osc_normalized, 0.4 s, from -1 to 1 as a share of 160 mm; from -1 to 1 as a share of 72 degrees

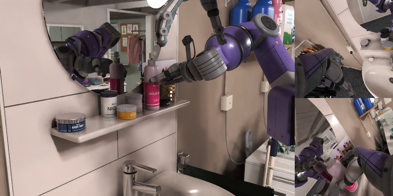R 420 -415 1315, 79 -49 -37, -53 -85 0, 74, tips 15 2 124, 21 91 125, 4 91 125, -13 91 122. L 418 -41 1436, 0 0 -100, -100 0 0, 96, tips 15 12 123, 21 -106 124, 4 -106 125, -13 -107 122. Camera 574 512 1436, -12 -97 -20, -99 13 -1

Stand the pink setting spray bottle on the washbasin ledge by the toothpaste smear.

[0.101, -0.057, -0.043, 0.000, 0.000, 0.000, -0.32, 0.001, 0.020, 0.000, 0.002, -0.015, 0.000, 0.000, -0.014, 0.000, 0.000, -0.019, 0.000, 0.000, 0.000, 0.000, 0.000, 0.000, 0.000, -1.00, 0.000, 0.000, 0.000, 0.000, 0.000, 0.000, 0.000, 0.000, 0.000, 0.000, 0.000, 0.000]
